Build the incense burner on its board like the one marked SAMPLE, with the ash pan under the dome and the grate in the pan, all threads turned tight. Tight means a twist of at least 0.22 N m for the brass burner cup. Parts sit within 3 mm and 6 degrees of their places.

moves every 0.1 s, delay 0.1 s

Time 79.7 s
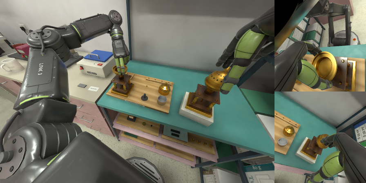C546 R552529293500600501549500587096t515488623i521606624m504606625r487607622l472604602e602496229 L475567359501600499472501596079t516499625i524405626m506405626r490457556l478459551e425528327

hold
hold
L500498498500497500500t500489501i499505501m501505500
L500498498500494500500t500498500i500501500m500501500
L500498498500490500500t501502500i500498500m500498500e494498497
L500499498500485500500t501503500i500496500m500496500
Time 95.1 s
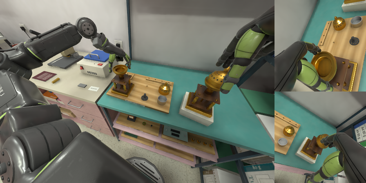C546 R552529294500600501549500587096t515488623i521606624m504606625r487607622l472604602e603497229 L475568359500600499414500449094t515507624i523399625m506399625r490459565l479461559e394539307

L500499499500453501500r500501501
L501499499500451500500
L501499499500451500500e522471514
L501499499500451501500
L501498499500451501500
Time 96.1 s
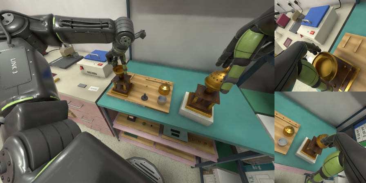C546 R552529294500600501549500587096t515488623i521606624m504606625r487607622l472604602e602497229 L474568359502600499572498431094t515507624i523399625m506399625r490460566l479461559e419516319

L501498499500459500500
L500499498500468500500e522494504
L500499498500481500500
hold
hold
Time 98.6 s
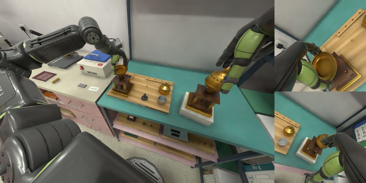C546 R552529294500600501549500587096t515488623i521606624m504606625r487607622l472604602e603497229 L475568359499600499441499419079t515500625i524406625m506406625r491459557l479460552e394538307

L500499499499547500500
L500499499500548500500e511489510
L500499499500548499500i498512500r500498499
L500499499500549500500
L500499499500550500500
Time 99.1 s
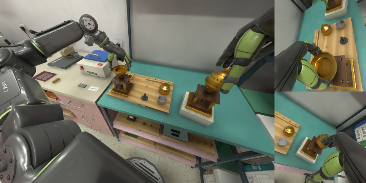C546 R552529294500600501549500587096t515488623i521606624m504606625r487607622l472604602e603497229 L474568359500600499400500497079t516500625i524406625m506406625r490458556l478459551e398536311

L500499499500550500500e535485524
L500498499500550500500
L500498499501550500500
L501499499500545500500e538489517
L501498499500536500500
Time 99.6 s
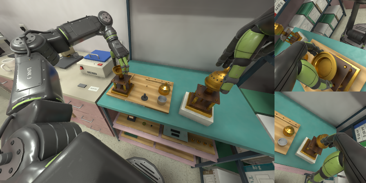C546 R552529294500600501549500587096t515488623i521606624m504606625r487607622l472604602e602497229 L474568359501600500440500580079t516499625i523406625m505406625r490457556l478459551e417530324

L501498498500523500500
L500498498500510500500
L500498499
Lt498481500m502508499
hold
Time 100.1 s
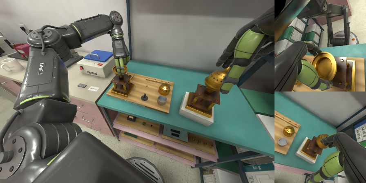C546 R552529293500600501549500587096t515488623i521606624m504606625r487607622l472604602e602496229 L474568359501600500473501596079t516500624i523406625m505406626r490457556l478459551e426527327

hold
hold
hold
hold
L501497499500497500500t500491501i499506501m500505500
L501497499500494500500t500501500i499500500m500501500
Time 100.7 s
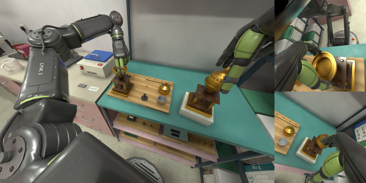C546 R552529294500600501549500587096t515488623i521606624m504606625r487607622l472604602e602497229 L475568359501600500472500596079t515500624i524406625m507406625r490457556l478459551e426527328

L500498499500490500500t500502500i500498500m500498500
L500498499500484500500t500504500i500496500m500496500
L500498499500477500500t500507500i500493500m500493500r500501502l500501502e483500492
L500498498500470500500t500505500r500502505l500501504
L500499498500462500500i500498500m500498500r500501503l500501503
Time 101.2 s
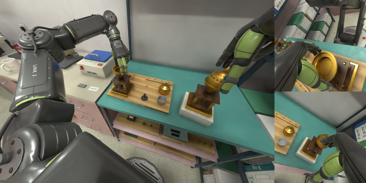C546 R552529294499600500549500587096t515488623i521606624m504606625r487607622l472604602e602497229 L474568359500600500444500583093t515507624i524399625m507399625r490457557l478459552e420528325

L500499498500455500500r500502506l501501505e463507478
L500499498500452500500i500501501r500501505
L500499498501452500500r500501505l501501504
L500499498501452500500i500501500r500500502l500500502
L500498498500451499500r500500501l500500501
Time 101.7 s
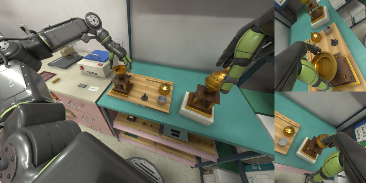C546 R552529294500600501549500587096t515488623i521606624m504606625r487607622l472604602e603497229 L474568359499600500401499511094t515508624i524398626m507399625r490460565l479461559e402533314

L501498498500451499500r500500501
L501499498500452500500
L501499498500452500500e494501493
L501498499500453500500
L501498499500453500500
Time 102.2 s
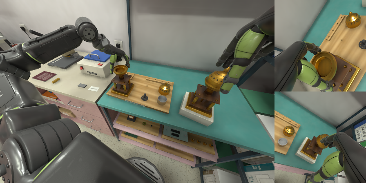C546 R552529294500600501549500587096t515488623i521606624m504606625r487607622l472604602e603497229 L474568359500600499431499427094t515508624i524399625m507399625r490460566l479461559e394539306

L501499499500451500500
L501499499500451500500
L501499499500451501500
L501499499500451501500
L500499499500451501500e539469517
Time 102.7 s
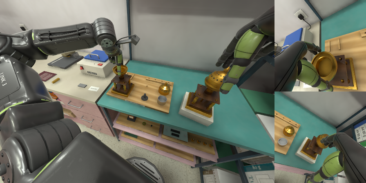C546 R552529294500600501549500587096t515488623i521606624m504606625r487607622l472604602e603497229 L475568359501600499517499401094t515508624i524399625m507399625r490460566l479461559e403527313

L500499499500451501500e542468514
L501499499499451501500
L501499499499451500500e541482512
L501499498500452500500
L501498498500460501500
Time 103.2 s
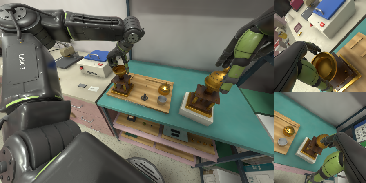C546 R552529294500600501549500587096t515488623i521606624m504606625r487607622l472604602e602496229 L475568359502600499589498455094t515508624i524399625m507399625r490460566l479461559e424513321

L500498499500470500500e520495505
L500499499500483500500
L500498498500494500500
L500499498
hold
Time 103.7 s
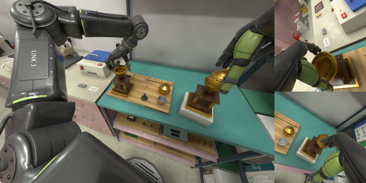C546 R552530293500600501549500587096t515488623i521606624m504606625r487607622l472604602e602496229 L475568359501600499600499492094t515508624i524399625m507399625r490460566l479461559e433511323

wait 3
L500500498
hold
L500499499
hold
hold
L500498498500503500500t500495500i500506500m500505500
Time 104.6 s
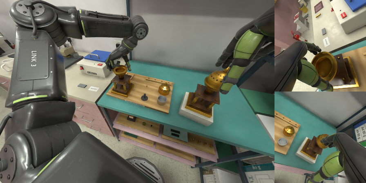C546 R552530294500600501549500587096t515488623i521606624m504606625r487607622l472604602e602497229 L475568359501600499600499492094t515508624i524399625m507399625r490460566l479461559e433512323

L500498498500506500500
L500498499500509500500t500496500i500505500m500505500
L500499499501511500500t500496500i500506500m500505500
L500499498501516500500t500495500i500506500m500505500
L501499498500523500500t499500500i500501500m499500500
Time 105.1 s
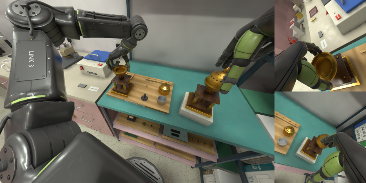C546 R552530294500600501549500587096t515488623i521606624m504606625r487607622l472604602e602497229 L474568359501600499598499479082t515502624i524406625m507405625r490460566l479461559e431512322

L501499499500535500500t499493501i500504501m500502500r500500499e477502491
L501498499500546500500t500486501i499508501m500506500r500500497l500500497
L500499498500552500500t501481501i499511501m500509500l501500497
L500499498500553500500r500500497e456525485
L501499498500553500500i499512501m500510500r500500497l501499498
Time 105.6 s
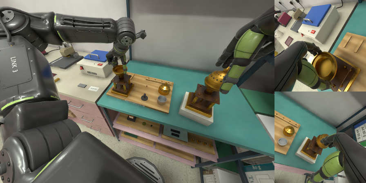C546 R552529294499600501549500587096t515488623i521606624m504606625r487607622l472604602e602497229 L474568359501600499559498419079t515500625i524406625m506406625r490460564l479461557e416516318

L501499498500553500500l501500498
L500499498500552499500r500500497l500500498
L500499498500552500500r500500497l500500498
L500499498500551500500
L500499498499549500500r500499498l500499498
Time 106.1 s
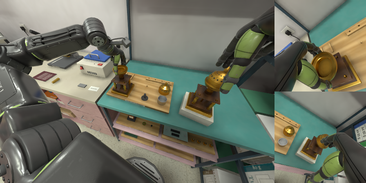C546 R552529294500600501549500587096t515488623i521606624m504606625r487607622l472604602e603497229 L475568359500600499463499407079t515500625i523406625m506406625r490460559l479460554e396535308

L500499498499548500500
L500499498499548500500
L500499498499549500500t499482500r499499498l500499499
L500499498499552500500
L500499498500553500500
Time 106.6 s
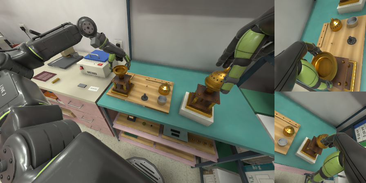C546 R552529294500600501549500587096t515488623i521606624m504606625r487607622l472604602e603497229 L474568359500600500404500473079t516500625i523406625m505406626r490459557l479459552e396538309

L500499498500554500500t497483500m502509499r500498499
L500499498500548500500
L500499497500537500500t493483500e528488518
L500498498500523500500
L500498499500510501500t489482500i501511500
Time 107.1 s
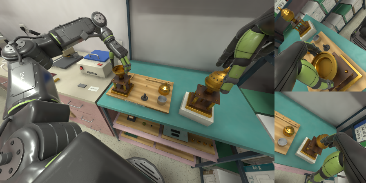C546 R552529293500600501549500587096t515488623i521606624m504606625r487607622l472604602e602496229 L474568359501600500418501557079t521500625i522407625m506407625r490457556l478458551e410532320

L500499499500504501500t487482500
hold
hold
L500498498500505501500t496482500
L500498498500512501500
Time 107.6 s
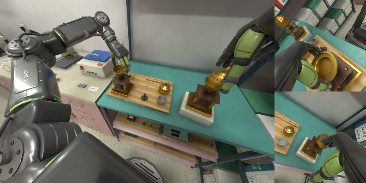C546 R552529294500600500549500587096t515488623i521606624m504606625r487607622l472604602e602496229 L475568359501600500423501564079t514500624i523406625m506407625r490457556l478458551e412531321

L500499498500517500500
L500499498500518500500
L499498497500514501500
hold
Lt493482500i502512501m502508500
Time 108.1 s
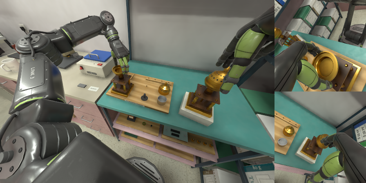C546 R552529293499600500549500587096t515488623i521606624m504606625r487607622l472604602e602496229 L475568359501600500439501579079t516500624i522406625m505407625r490457556l478458551e417531324

hold
Lt495483500i500511501
Lt498492501i500505501m501504500
Lt501500500i499500500m499500500
Lt500502500i499498500m500498500
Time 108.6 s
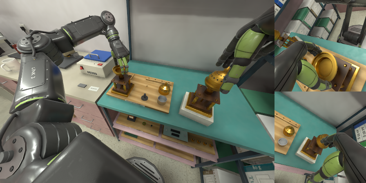C546 R552529293500600501549500587096t515488623i521606624m504606625r487607622l472604602e602496229 L475568359501600499440501580080t514501624i524406625m506406625r490457556l478458551e418531325

L500498499t500504500i500496500m500496500
Lt499506500i500493500m501493500r500502502l500501502
Lt500504500r500501504l501503503
Li500498500m500497500r500502507l501502505
Ll500501503
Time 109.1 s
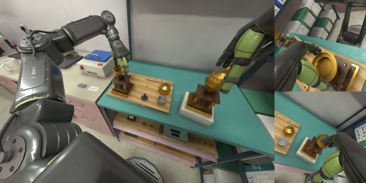C546 R552529294500600501549500587096t515488623i521606624m504606625r487607622l472604602e603496229 L475568359500600500441501581094t514508624i524398625m506399625r490458558l478460553e418531325

Lr500500504l500500502
L501498498r500500502l500500502
L501497498500497500500r500500502
L500497499500491500500l501500502
L500497499500482500500r500500502
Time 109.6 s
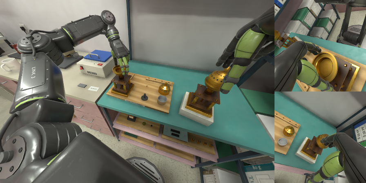C546 R552529294500600501549500587096t515488623i521606624m504606625r487607622l472604602e602496229 L475567359500600500440501580094t515507624i524399625m506399625r490459564l478461557e418530325

L500497498501474500500r500501501l500500502
L500497498501464500500l500500501e471504482
L500497498500455500500
L500497498500457499500
L501497499500465499500
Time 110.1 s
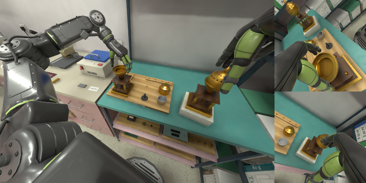C546 R552529293500600501549500587096t515488623i521606624m504606625r487607622l472604602e603497229 L475567359499600500406500534094t515507624i524399625m506399625r490460566l479461559e405533317

L501491499500478499500
L501482499500491500500
L501483499
L501491498
hold
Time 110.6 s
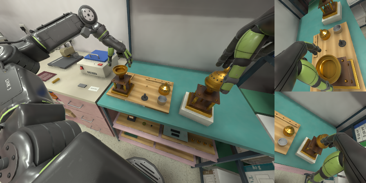C546 R552529294500600501549500587096t515488623i521606624m504606625r487607622l472604602e603497229 L475561359500600499400500499094t515507624i524399625m506399625r490460566l479461559e400535313

hold
L501499498t500499500i500502500m500501500
L508499495501499500500t500488500i500513500m500512500
L518499491501497500500i500513500e503494501
L528498486500496500500t500490500i500505500m501511500e506491503
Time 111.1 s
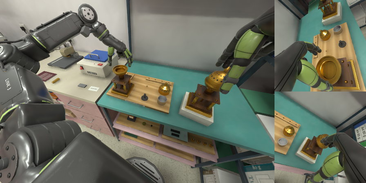C546 R552529294500600501549500587096t515488623i521606624m504606625r487607622l472604602e603497229 L476561359500600500400500498086t515504625i524404625m506402625r490460566l479461559e401535313

L536498482500494500500i500503500e509489505
L541499479500493500500t500497500i500503500m500501500e513487507
L544498478500493500500t500492500i499507500m500503500r500500498l500500499e516485508
L545498478501493500500t500497500i500501500r500499500l501500500e521481509
L545498478501492499500t500501500m500501500r500500501
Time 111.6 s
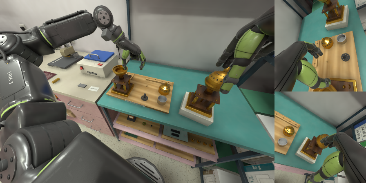C546 R552529294500600501549500587096t515488623i521606624m504606625r487607622l472604602e603497229 L496560350500600499401500487063t515492625i524414625m506413625r490460565l479461559e407527316

L545499477500492499500m500499500l500500501
L546499477500492500500
L546498478501492500500m500499500e536473506
L544500478501493499500e536473502
L539509480500494499500e535481502
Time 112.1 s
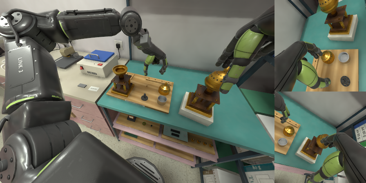C546 R552529294500600500549500587096t515488623i521606624m504606625r487607622l472604602e602497229 L522561338499600500404499472064t515492625i524414625m506414625r490460566l478461560e424515321

L531520484500494499500e531489504
L518530491e521498505
L506537496
L500540498
L499539499
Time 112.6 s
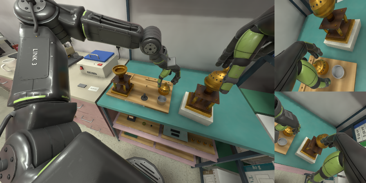C546 R552529294499600501549500587096t515488623i521606624m504606625r487607622l472604602e602497229 L535573332500600500406500465064t515493625i524413625m506413625r490460566l478461560e438510324

L500538499e509511508
L500536499e507516510
L500528499e503522511
L500519499e501518508
L499509499
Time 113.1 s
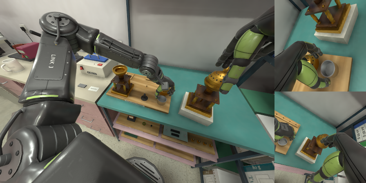C546 R552530294500600501549500587096t515488623i521606624m504606625r487607622l472604602e602497229 L536594332500600500406500465064t515493625i524413625m506413625r490460566l478461560e441519329

hold
hold
L500499499
Lt500496500i500505500m500505500
L500504500
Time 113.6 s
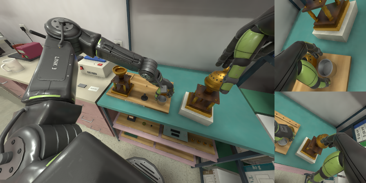C546 R552529294500600501549500587096t515488623i521606624m504606625r487607622l472604602e602496229 L536596332500600500406500465064t515493625i524414625m506413625r490460566l478461560e441521330

L501508500i500505500m500505500
L500509499t500496500i500505500m500505500
L500508499t500496500i500505500m500505500
Lt500496500i500505500m500505500
L500501499t500501500i500505500m500505500
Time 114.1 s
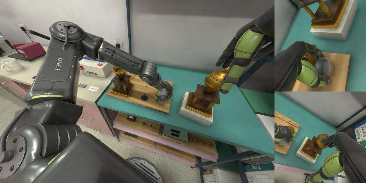C546 R552529294499600501549500587096t515488623i521606624m504606625r487607622l472604602e602496229 L536601332500600500406500465050t515487625i524422625m506422625r490460566l478461560e442524331

Lt500499500i500501500m500501500
Lt500493499i500502500m500502499r500500499l500500499
L499499499t501486498i499504499m500504498r500500497l501500497
Lt501484498i499506499m500506498
Lt501486498r500500497l501499497
Lt501485498i499509499m500508499r500500497l501499497
L500497499r500500497
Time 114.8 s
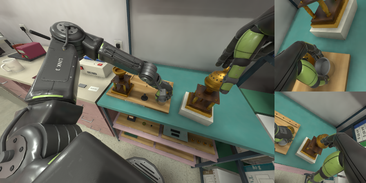C546 R552529294500600501549500587096t515488623i521606624m504606625r487607622l472604602e602496229 L536601332500600500406500465047t515485624i524423625m506424625r490460563l479461557e442524331

L500489499r500500497l500500498
L500477499500499500500
L500465499r500499497l500500498e495481491
L500455499500498500500
L500449499500497500500
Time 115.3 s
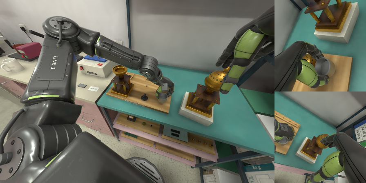C546 R552529294499600500549500587096t515488623i521606624m504606625r487607622l472604602e602496229 L536592332500600500407500464046t515485624i524424625m507424626r491460559l479460553e440519329

L500446499r499499499l500499499
L499446500500498501500e494481488
L495448501500496501500e494482488
L485456506500493500500r500499499l500499499e485488488
L473467511500489500500e476494488
